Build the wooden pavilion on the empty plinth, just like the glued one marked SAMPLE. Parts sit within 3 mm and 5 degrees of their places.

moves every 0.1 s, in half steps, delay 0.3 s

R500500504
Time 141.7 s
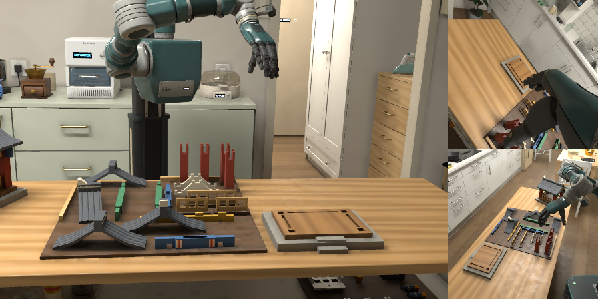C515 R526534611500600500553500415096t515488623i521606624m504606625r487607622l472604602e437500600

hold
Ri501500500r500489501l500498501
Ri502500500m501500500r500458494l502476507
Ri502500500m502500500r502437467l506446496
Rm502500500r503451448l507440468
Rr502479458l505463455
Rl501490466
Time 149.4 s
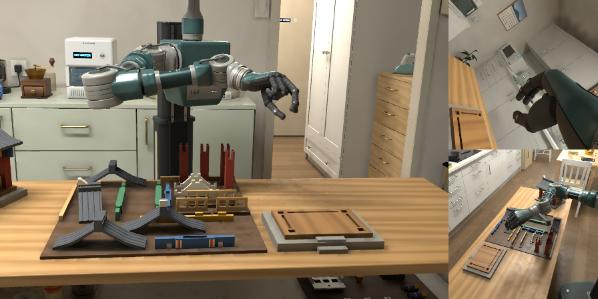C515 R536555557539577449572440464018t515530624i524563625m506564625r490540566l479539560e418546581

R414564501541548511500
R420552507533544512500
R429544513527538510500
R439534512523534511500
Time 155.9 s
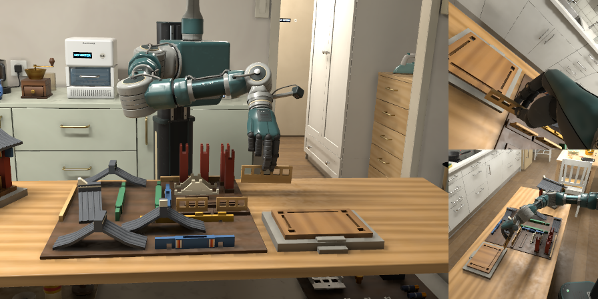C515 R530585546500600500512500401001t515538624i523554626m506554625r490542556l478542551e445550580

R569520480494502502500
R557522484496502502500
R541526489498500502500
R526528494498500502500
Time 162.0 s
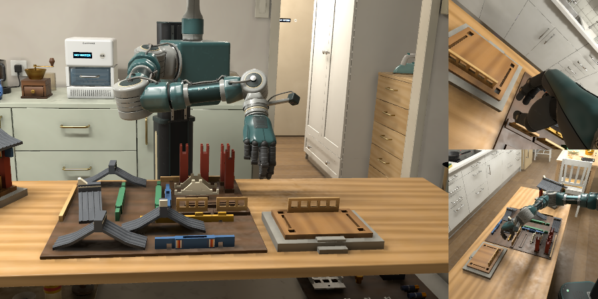C515 R526588545501600499513499401018t515530624i524563625m506563625r490540566l479539559e440552580

B503502500
B512507500
B524513500
B532517501
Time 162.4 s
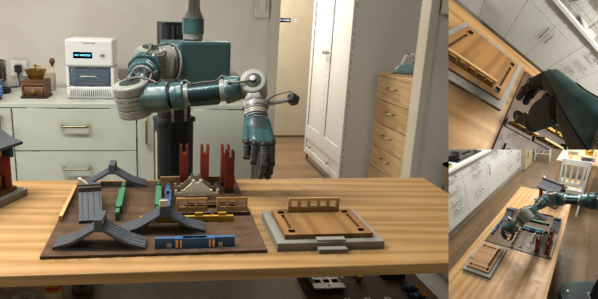C515 R525589545500600500513500401018t515530624i524563625m506563625r490540566l479539559e439552580

B531517501
B522512501
hold
hold
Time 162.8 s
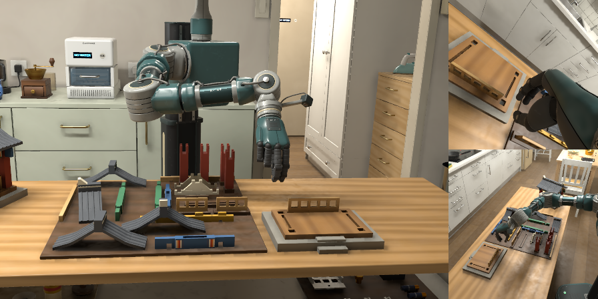C515 R533589541500600500513500401018t515530624i524563625m506563625r490540566l479539559e448552575

hold
hold
hold
hold
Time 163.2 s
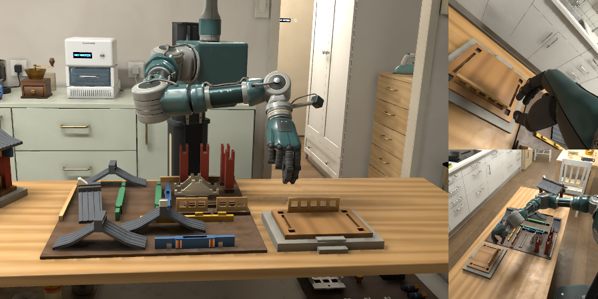C515 R539588538500600500513500401018t515530624i524563625m506563625r490540566l479539559e453552572

hold
hold
R469500510
R437504518
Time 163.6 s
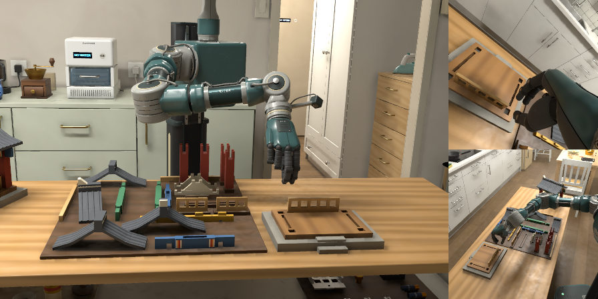C515 R539589538500600500513500401018t515530624i524563625m506563625r490540566l479539559e453552572

R409508524
R401508524
R407512524
R419514523
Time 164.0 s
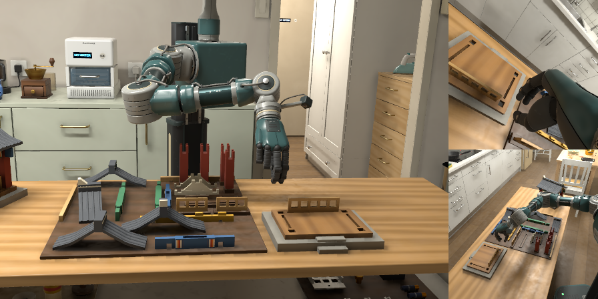C515 R531589540500600500513499401018t515530624i524563625m506563625r490540566l479539559e446552572

R439520518
R457522513e455496515
R478516507
hold
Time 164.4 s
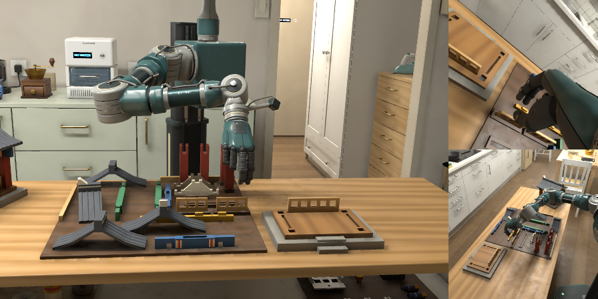C515 R512592544501600499513499401018t515530624i524563625m506563625r490540566l479539559e427553576

R500500504
hold
R500502502
R498522502502500498500
R498542502502500496500
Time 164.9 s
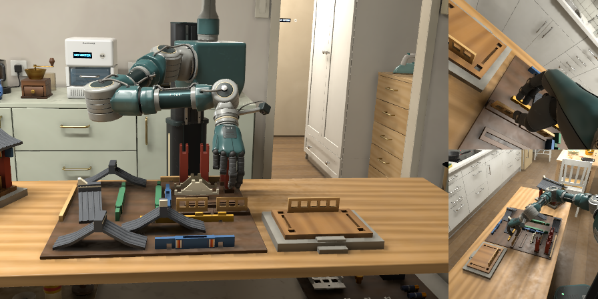C515 R508595545500600500513500401018t515530624i524563625m506563625r490540566l479539559e421553578

R498546502
R500536502
R502520504
hold
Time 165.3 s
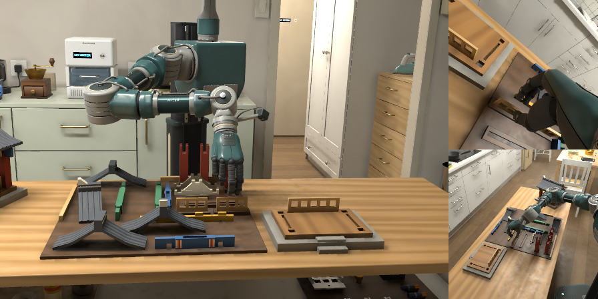C515 R507601545502600501513500401018t515530624i524563625m506563625r490540566l479539559e420555579

R500500502
hold
Rt500503500i500498500m500497500
Rt500505500i500496500m500495500
Rt500505500m500495500
Rt500505500i500496500m500495500
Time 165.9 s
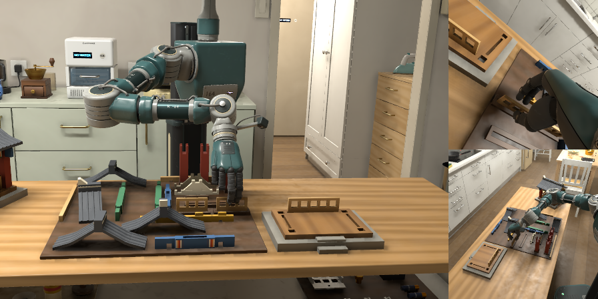C515 R507605545502600501513500401018t515530624i524563625m506563625r490540566l479539559e419557579

Rt500505500i500496500m500495500
Rt500505500i500496500m500495500
Rt500500499i500495500m500499500
Rt500500499i500495500m500500499
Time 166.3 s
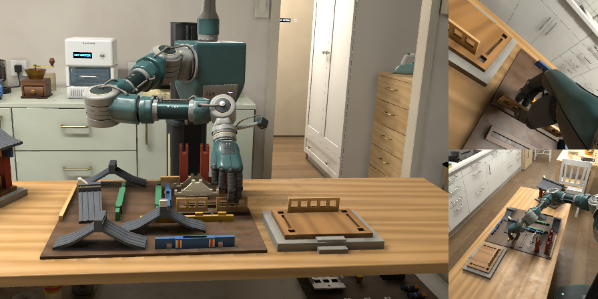C515 R507605545502600501513500401007t515536624i524559625m506558625r490540566l479539559e419557579

Rt501507498i500499499m500496498
Rt501514496i499498498m500494497r500500497l500500498
R500496504t502518494i498496497m500492497
R500480504t501516495i498494498r500500497l501500497
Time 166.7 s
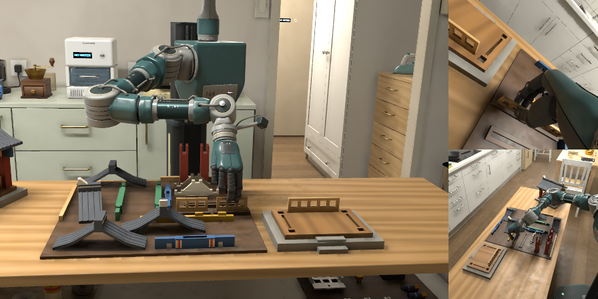C515 R507605545502600501513500401004t515536625i524554626m506556626r490540566l479539559e419557579

R502464502500498500500t501515495r500500497
R504458504500490500500t501514495i499493498m499491496l501501498
R504458506500480500500r500500497l500500498
R504464506500472500500
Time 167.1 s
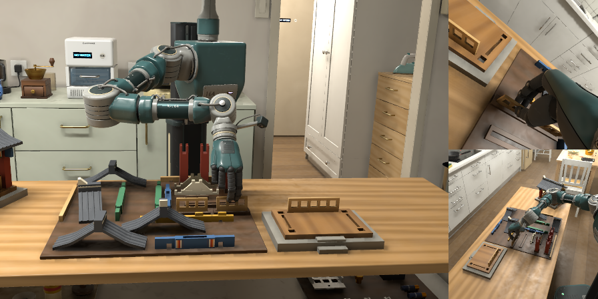C515 R507604545502600501513500401001t515539624i523556625m507555626r490540563l479539557e419557579

R506470508500466500500r500501497l500500498
R506474508500464500500
R507478510500464500500r500501498l500501498e480480505
R507480510500466502500
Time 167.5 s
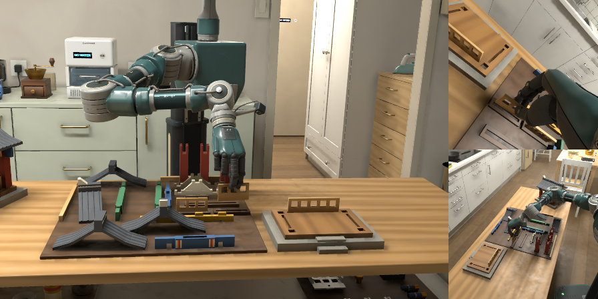C515 R508596546502600501526500403001t515539624i524556625m507555626r490540560l479540555e417553579

R509482509500466502500r500501498l500501498
R511482509500466500500
R509482511498466500500
R509484511498468500500
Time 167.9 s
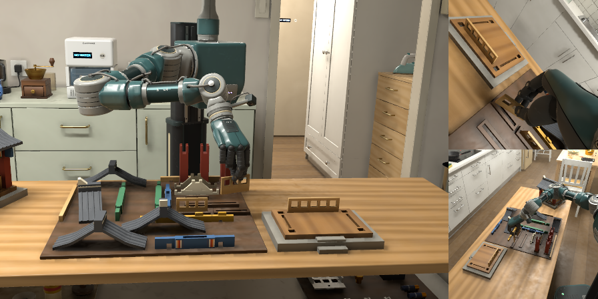C515 R509591547501600501550500413001t515539624i524556625m507555626r490541558l478541552e414550580

R511486513500470500500
R511488511500476500500
R509490511500482500500
R504494508500490500500
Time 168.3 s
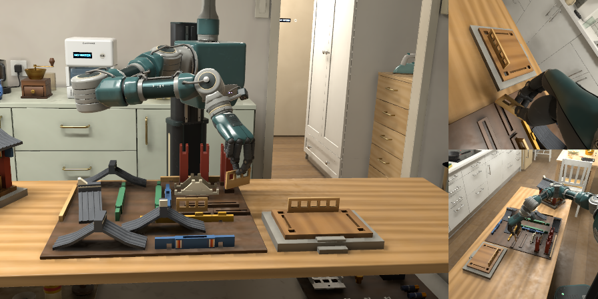C515 R511587549500600500570500428001t515539624i524556625m507555626r490542556l478541551e412548581

hold
hold
R521502483498488500500
R542506459496476498500
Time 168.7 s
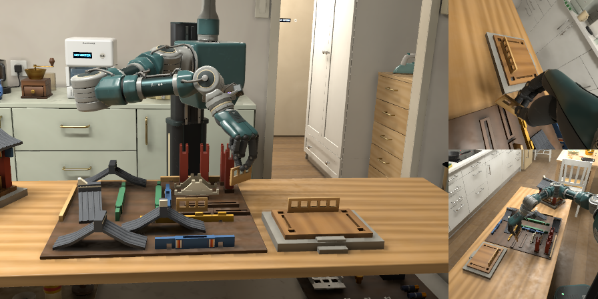C515 R512586550500600500579500438001t515539624i524556625m507555626r490542556l478541551e412548581

R553510447494468498500
R553510447492466499500m498491495r500501500l500501500
R549508451492462499500
R543510455492462499500e551506485
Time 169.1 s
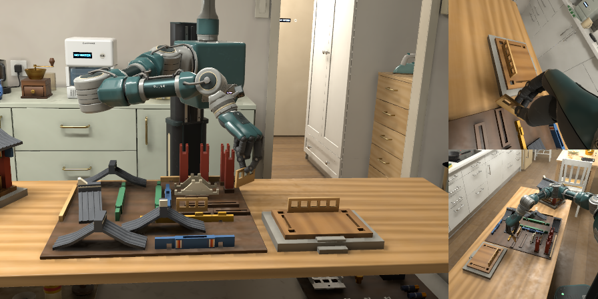C515 R516586546500600499584499445001t515539624i524556625m507555626r490542556l478541551e416549579

R540510459492462499500e551506487
R538510464494462498500e555510488
R536512466494460498500e558510490
R532514470494462498500
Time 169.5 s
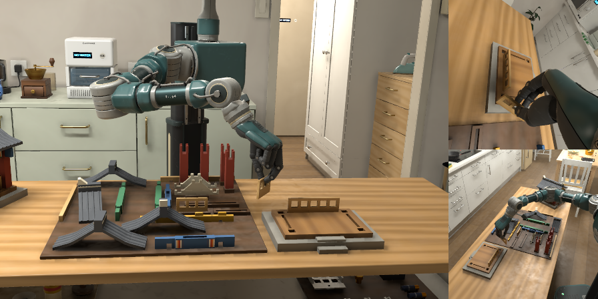C515 R526588536502600495594496466001t515539624i524556625m505554625r490543556l478542551e427551575

R526516474494464500500
R523516479494468500500
R517520485494474500500
R511520491496482500500
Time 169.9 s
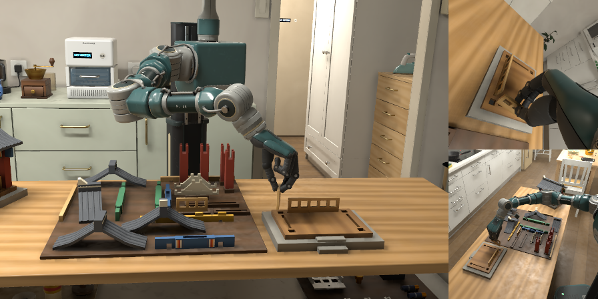C515 R534591527505599491600495494001t515539624i524556625m505554625r490543556l478542551e439552573

R506514496498490500500
hold
hold
Rt500513495
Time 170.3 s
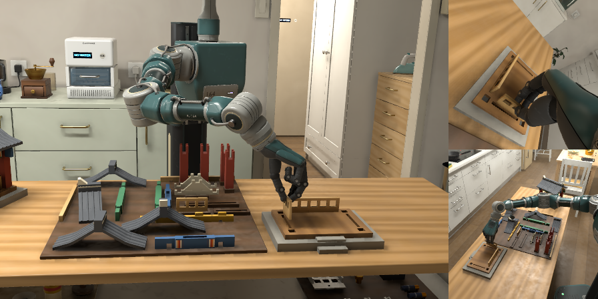C515 R539596522507599489599495516001t515539624i524556625m505554625r490543556l478542551e449554572

hold
hold
R500500502500500502500
R498500502502500502500
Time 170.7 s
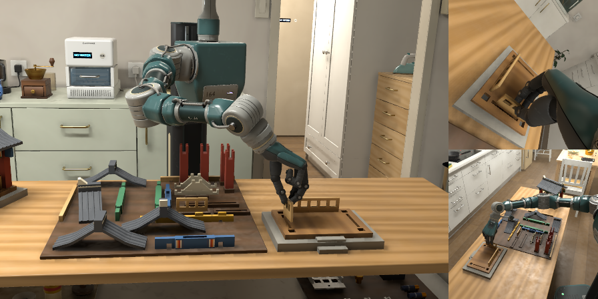C515 R539596522507599489598495518001t515539624i524556625m505554625r490543556l478542551e450554573

R500502502504498502500
R500502502506498504500
R500504502504498504500
R498508502
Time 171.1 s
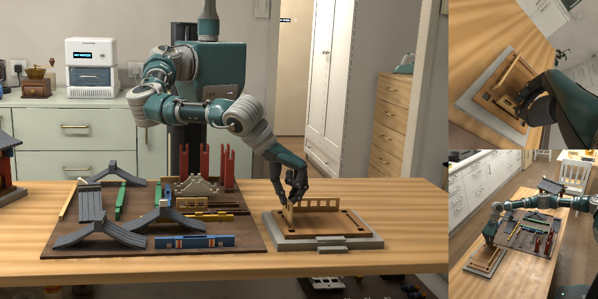C515 R538597522506599490598496518001t515539624i524555625m505554625r490543556l478542551e450554573

R498510504
R500506504
hold
hold
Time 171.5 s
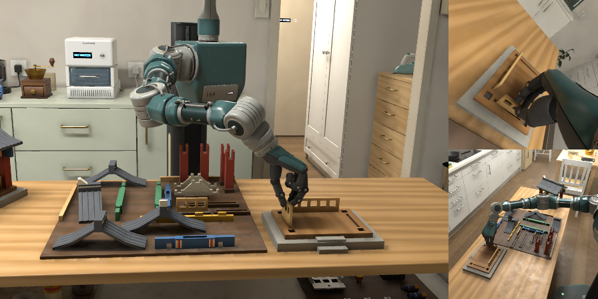C515 R538598522505600492598497519001t515539624i524555625m505554625r490543556l478542551e453554573

hold
hold
hold
R500498504
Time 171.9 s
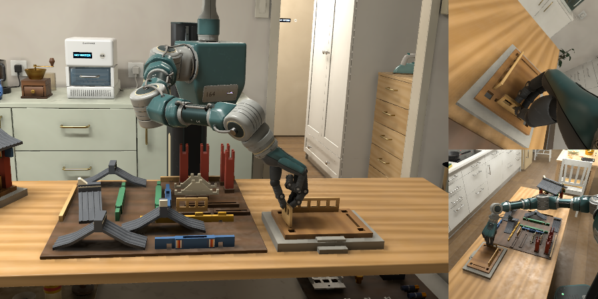C515 R538599522505600492598497519001t515539624i524555625m505554625r490543556l478542551e453555573

hold
R500498504
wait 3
R500500506
R501500510502502500500
R499502510504504500500
R500502504506502500500
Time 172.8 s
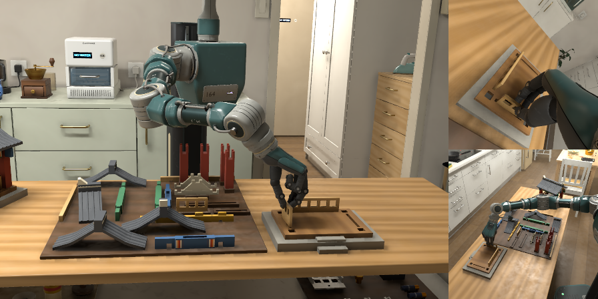C515 R538599522505600492598497519001t515539624i524555625m505554625r490543556l478542551e453555573

R500502500506500500500
R502502500506500502500
R502504500508500501500
R502506498508500501500
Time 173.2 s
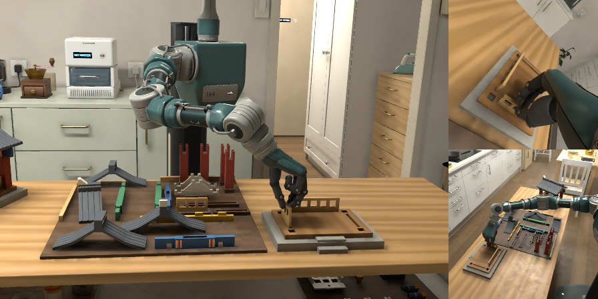C515 R538600523505600496598496518001t515538624i524555625m505554625r490543556l478542551e452555573

R500504498506500502500
hold
hold
Rt500513496i499493497m501492496
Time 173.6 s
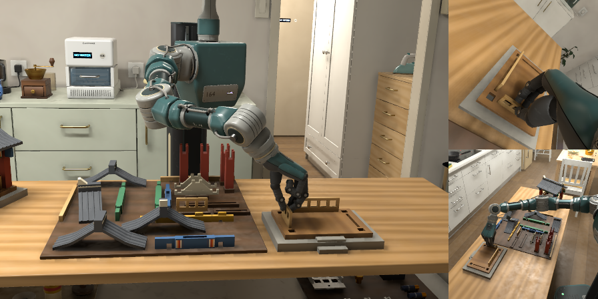C515 R539601522504600501598496517001t515538624i523555625m505554625r490543556l478542551e456555573

hold
Rt500509497i499495498m500495497
Rt500503499i499499500m499499499
Rt500500499i500501500m499501500
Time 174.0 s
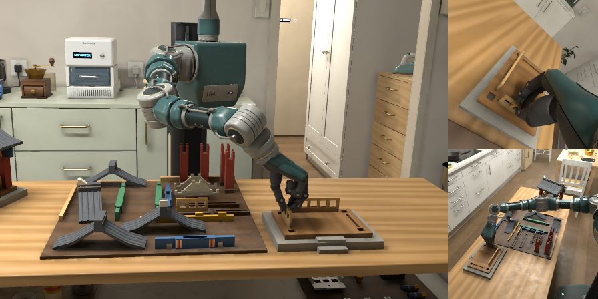C515 R539601522504600502598496517001t515538624i524555625m506554625r490543556l478542551e458555573

Rt500499500i500502500m499501500
Rt500499500i500502500m499502500
Rt500498500i500503500m499503500
Rt500494500i500506500m500506500r500499502l500499501
Rm501506500l501498503
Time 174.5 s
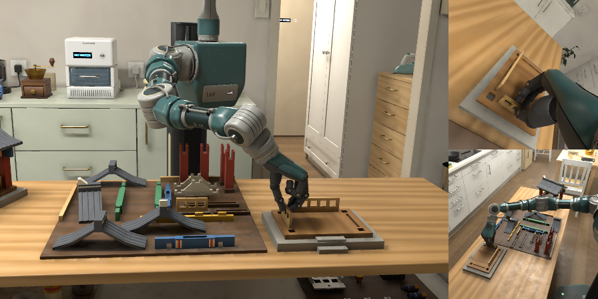C515 R539601522504600502598496517005t515536625i524557625m505556625r490543556l478542551e458555573

Rr500498506l501498506
Rr500499504l500499504
R500494502l500500502
R498480502500504500500r500500502l500500502
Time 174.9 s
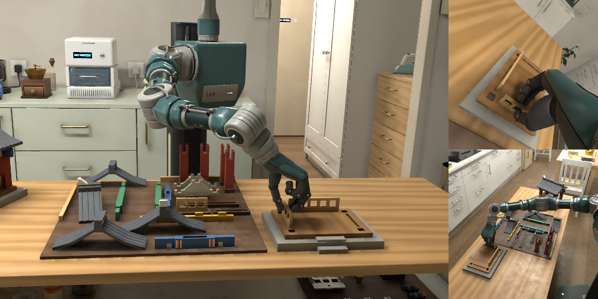C515 R539601522504600502598496517015t515532625i524562625m505561625r490542558l478541552e458555573

R494466502500508500500
R484466503500518500500r500500502
R476476502500528502500r500500502l501500501
R468484502500536502500e438492500
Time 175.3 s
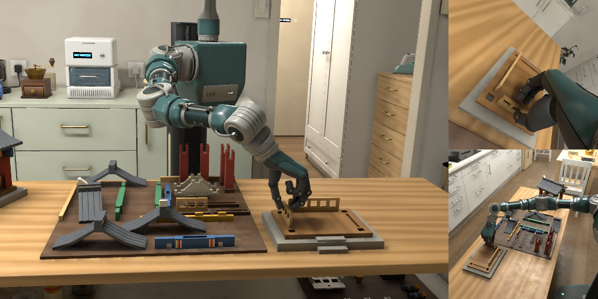C515 R538599522504600502599496516018t515530625i524563625m506563625r490541563l478540557e457554573

R466486502500538502500r500500502l500500501
R462488502500540500500l500499501
R460490503500540500500
R458490501500540502500
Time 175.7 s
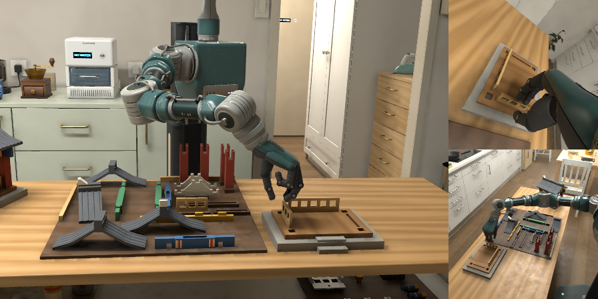C515 R533594521503600502600497494018t515530625i524563625m506563625r490541565l479540559e447553572

R456490501500538502500
R454490501498538502500
R448492501500540502500
R446492499500540502500
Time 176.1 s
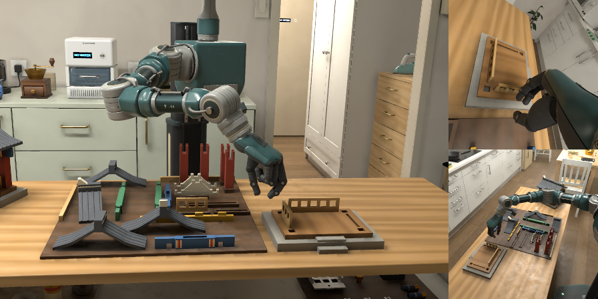C515 R524592521503600501594498466018t515530625i524563625m506563625r490541566l479539560e433551574

R442492500500538502500
R438492500500538502500
R432492500500540502500
R430492500500538502500e453482519
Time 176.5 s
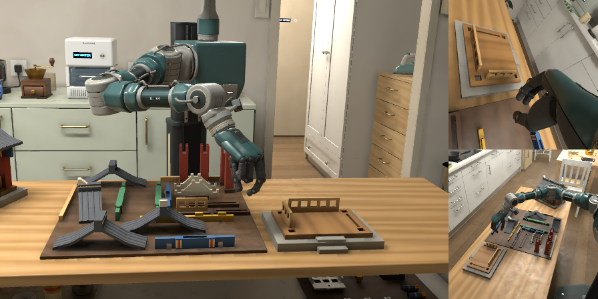C515 R513590520502600500581499441018t515530625i524563625m506563625r490541566l479539560e422549576

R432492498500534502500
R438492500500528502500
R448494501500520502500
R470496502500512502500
